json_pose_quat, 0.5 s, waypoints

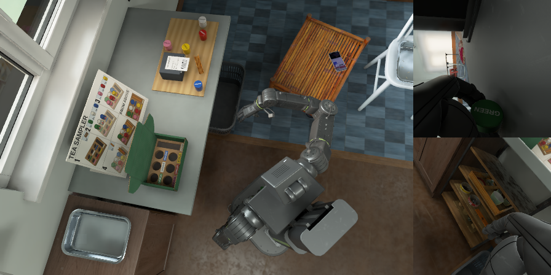R 453 -197 696, 0 0 -100, 45 89 0, 81, tips 13 -10 103, 18 89 104, 3 90 105, -11 90 102, -24 88 86. L 128 -46 269, 44 -55 -71, 78 63 0, 34, tips 13 -16 104, 20 -62 105, 5 -63 105, -8 -34 51, -18 -33 46. Base. Camera 103 218 2095, 29 -12 -95, -65 -75 -10
{"right": {"position": [0.453, -0.197, 0.696], "rotation": [0.001, -0.234, -0.972, -0.002], "gripper": 0.081, "thumb": [0.013, -0.010, 0.103], "index": [0.018, 0.089, 0.104], "middle": [0.003, 0.090, 0.105], "ring": [-0.011, 0.090, 0.102], "little": [-0.024, 0.088, 0.086]}, "left": {"position": [0.128, -0.046, 0.269], "rotation": [0.345, 0.401, 0.833, -0.164], "gripper": 0.034, "thumb": [0.013, -0.016, 0.104], "index": [0.020, -0.062, 0.105], "middle": [0.005, -0.063, 0.105], "ring": [-0.008, -0.034, 0.051], "little": [-0.018, -0.033, 0.046]}, "base": [0.000, 0.000, 0.000]}

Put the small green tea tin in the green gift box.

{"right": {"rotation": [0.001, -0.234, -0.972, -0.001]}, "left": {"position": [0.119, -0.036, 0.307], "gripper": 0.019, "thumb": [0.014, -0.038, 0.099], "index": [0.019, -0.050, 0.103], "middle": [0.005, -0.051, 0.101], "ring": [-0.008, -0.034, 0.048], "little": [-0.018, -0.033, 0.044]}}
